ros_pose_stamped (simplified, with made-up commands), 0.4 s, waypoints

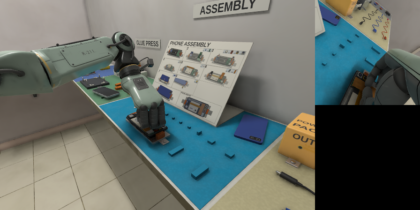R 490 145 27, 0 0 -100, 24 -97 0, 0, tips 22 45 129, 25 64 130, 8 52 89, -13 48 80. Camera 374 -263 301, 29 86 -43, 94 -34 -4
pose: {position: {x: 0.4900, y: 0.1446, z: 0.0273}, orientation: {x: 0.992, y: 0.123, z: 0.001, w: 0.001}}
gripper: {position: 0.0000}
thumb: {thumb_x: 0.0224, thumb_y: 0.0446, thumb_z: 0.1289}
index: {index_x: 0.0254, index_y: 0.0639, index_z: 0.1303}
middle: {middle_x: 0.0081, middle_y: 0.0525, middle_z: 0.0893}
ring: {ring_x: -0.0135, ring_y: 0.0484, ring_z: 0.0797}

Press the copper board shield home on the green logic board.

pose: {position: {x: 0.4912, y: 0.1438, z: 0.0072}, orientation: {x: 0.993, y: 0.122, z: 0.000, w: 0.001}}
gripper: {position: 0.0005}
thumb: {thumb_x: 0.0222, thumb_y: 0.0495, thumb_z: 0.1287}
index: {index_x: 0.0257, index_y: 0.0622, index_z: 0.1308}
middle: {middle_x: 0.0073, middle_y: 0.0525, middle_z: 0.0895}
ring: {ring_x: -0.0134, ring_y: 0.0488, ring_z: 0.0793}
